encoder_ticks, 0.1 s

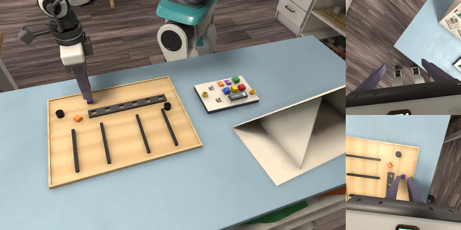R joints 107 66 100 91 83 64 -18, -82 -667 56, 0 0 -100, -68 73 0, 28. L joints 99 12 -87 88 99 -95 77, 441 0 234, 0 0 -100, 0 -100 0, 128. Torso joints 390. Base. Camera 342 -1037 552, -25 60 -76, 91 41 3
3265,2797,3188,3084,2993,2779,1848,28,3173,2184,1059,3051,3169,965,2923,128,390,0,0,2048

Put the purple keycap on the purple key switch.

3265,2806,3206,3077,2991,2761,1848,28,3173,2184,1059,3051,3169,965,2923,128,390,0,0,2048
